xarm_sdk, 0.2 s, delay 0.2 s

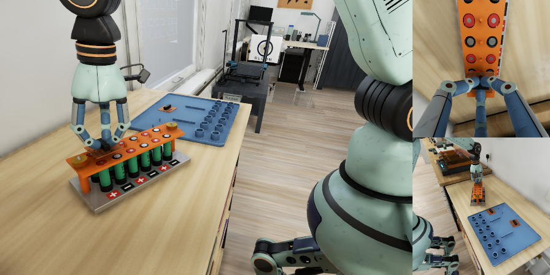R 478 201 114, 4 3 -100, -63 78 0, 10, tips 0 -12 146, 8 2 146, -17 9 147. Base. Camera 168 508 353, 28 -83 -49, -93 -35 6
arm.set_servo_cartesian([477.7, 201.4, 113.9, -179.7, 2.9, -141.1])
arm.set_gripper_position(61)
arm.move_thumb(0.0, -12.5, 145.8)
arm.move_index(7.6, 2.1, 146.2)
arm.move_middle(-17.0, 8.6, 146.9)
base.move(0.0, 0.0, 0.0)

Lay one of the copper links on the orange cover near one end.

arm.set_servo_cartesian([478.5, 201.6, 102.7, -179.7, 2.9, -141.1])
arm.set_gripper_position(0)
arm.move_thumb(0.0, -11.4, 145.4)
arm.move_index(3.8, 1.9, 144.5)
arm.move_middle(-12.4, 6.5, 144.9)
